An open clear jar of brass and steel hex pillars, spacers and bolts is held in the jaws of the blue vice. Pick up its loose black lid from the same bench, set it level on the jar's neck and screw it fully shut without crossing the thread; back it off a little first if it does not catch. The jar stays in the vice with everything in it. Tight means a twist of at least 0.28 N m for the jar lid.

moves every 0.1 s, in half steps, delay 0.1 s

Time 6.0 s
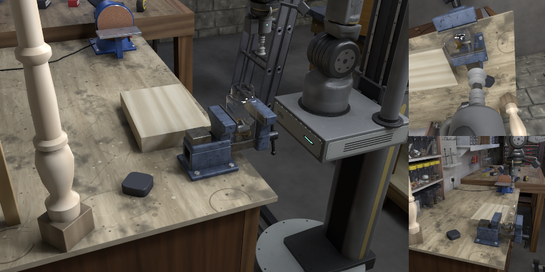C532 R535599504500600500538500408040e598540563

hold
R496506497500492500500
R488512496500480500500
R475522492500472500500
R462532486500466500500
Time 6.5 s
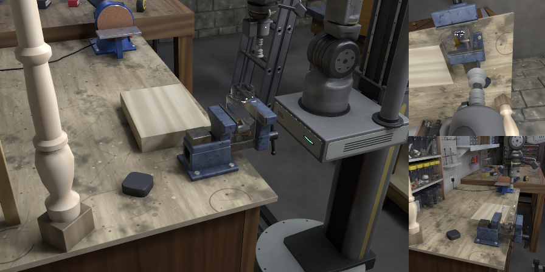C532 R532602503500600500550500413040e595540562

R452538482500462500500
R446540482500462500500
R443542479500462500500
R441544479500462502500
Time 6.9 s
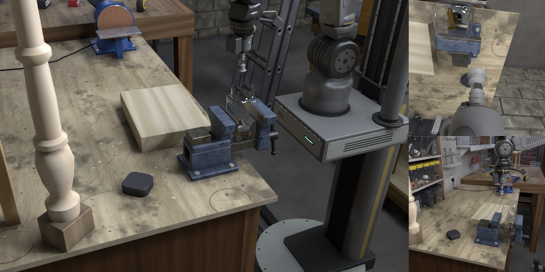C532 R520611498501600500573500432040e582541556

R443542479500464502500
R443540479500464500500
R441542479500462500500
R440542481500462500500
